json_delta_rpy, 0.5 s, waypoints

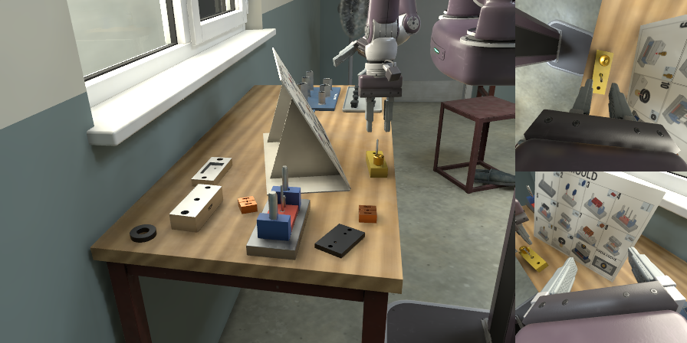R 348 -224 201, 68 59 -44, 73 -62 30, 94. L 260 12 109, -2 14 -99, 99 14 0, 31. Base. Camera 261 1078 471, 26 -87 -41, -97 -26 -6

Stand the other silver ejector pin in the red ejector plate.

{"right": {"position": {"x": 0.0, "y": -0.5, "z": -0.1}, "rotation": {"roll": -0.2, "pitch": -0.1, "yaw": 0.1}}, "left": {"position": {"x": 0.7, "y": 0.6, "z": -36.7}, "rotation": {"roll": 0.1, "pitch": 0.1, "yaw": 0.0}}, "base": {"forward": 0.0, "left": -0.1, "turn_left": 0.0}}
